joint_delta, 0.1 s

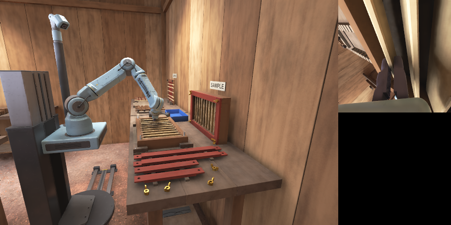R joints -26 52 -43 111 52 90 88, 539 85 62, -1 64 -77, 1 -77 -64, 6. Torso joints 498. Base. Camera 405 -1053 391, 20 95 -23, 98 -21 0

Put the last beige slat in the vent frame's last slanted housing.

R496506503502512495498494
